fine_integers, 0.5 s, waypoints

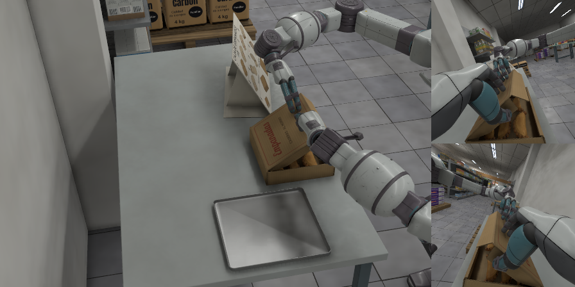R 653 -230 162, -24 43 -87, 21 90 38, 74, tips 22 9 154, 30 104 155, 6 103 155. L 654 -37 161, -16 -54 -83, -25 83 -49, 54, tips 21 -22 153, 30 -96 154, 6 -96 154. Base. Camera 1153 1310 1195, -11 -79 -60, -98 17 -5
65319,-23037,16192,-2194,-27836,-6052,7405,2152,913,15354,2959,10432,15461,596,10284,15467,65403,-3706,16065,2942,-27888,7969,5418,2145,-2155,15272,2975,-9601,15447,591,-9625,15427,0,0,0

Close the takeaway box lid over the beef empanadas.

63737,-24487,12997,-833,-27663,-5550,8627,2148,491,15353,2954,11247,15460,595,11116,15467,63928,-2264,12904,814,-27663,7102,6389,2125,-1558,15281,2973,-10024,15447,592,-10018,15424,-1,-1,-1
